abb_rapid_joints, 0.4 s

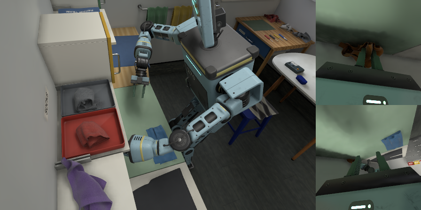R joints 86 63 -90 131 59 -36 9, 404 -128 140, 30 64 -71, -90 43 1, 45. L joints 82 16 -71 41 37 -33 37, 764 202 29, 72 -7 -70, 9 100 0, 17. Torso joints 444. Base. Camera 657 667 1012, -30 -59 -75, -93 35 10
T_ROB_R: MoveAbsJ [85.8,62.6,-89.9,130.5,59.1,-35.9,9.3], vmax, fine, tool0;
T_ROB_R: g_MoveTo 44.7;
T_ROB_L: MoveAbsJ [81.5,15.6,-71.4,41.5,37.0,-32.7,36.7], vmax, fine, tool0;
T_ROB_L: g_MoveTo 16.8;
Set_torso [444.2];
Set_base [0.0,0.0,0.0];

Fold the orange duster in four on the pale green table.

T_ROB_L: g_MoveTo 8.8;
Set_base [-0.2,0.0,0.0];
